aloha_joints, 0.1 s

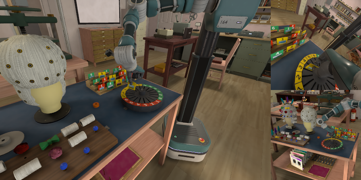R joints 62 73 -93 75 -79 100 26, 317 -484 98, -13 -8 -99, -91 41 9, 0, tips 15 40 124, 17 53 125, 6 45 63, -10 42 56, -22 42 51. Torso joints 740. Base. Camera 943 -396 414, -86 -9 -50, -13 99 4
[1.084, 1.271, -1.617, 1.306, -1.371, 1.753, 0.462, 0.00, 0.015, 0.040, 0.124, 0.017, 0.053, 0.125, 0.006, 0.045, 0.063, -0.010, 0.042, 0.056, -0.022, 0.042, 0.051, 0.740, 0.000, 0.000, 0.000]

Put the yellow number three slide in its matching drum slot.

[1.084, 1.279, -1.617, 1.314, -1.371, 1.753, 0.463, 0.00, 0.017, 0.050, 0.120, 0.018, 0.044, 0.122, 0.006, 0.044, 0.063, -0.010, 0.043, 0.056, -0.021, 0.041, 0.052, 0.740, 0.000, 0.000, 0.000]
